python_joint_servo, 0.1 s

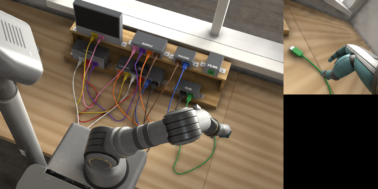R joints 77 47 38 118 -126 31 129, 396 -305 831, 10 5 -99, 46 -89 0, 18, tips 13 18 104, 13 60 105, 5 37 62. Torso joints 581. Base. Camera -395 -268 2160, 53 19 -83, 39 -92 4
arm.servo_j([1.339, 0.817, 0.667, 2.064, -2.207, 0.545, 2.243])
arm.gripper.move(0.018)
arm.move_thumb(0.013, 0.018, 0.104)
arm.move_index(0.013, 0.060, 0.105)
arm.move_middle(0.005, 0.037, 0.062)
torso.move(0.581)
base.move(0.000, 0.000, 0.000)

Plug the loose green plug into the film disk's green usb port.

arm.servo_j([1.353, 0.771, 0.670, 2.081, -2.170, 0.517, 2.218])
arm.move_index(0.013, 0.060, 0.106)
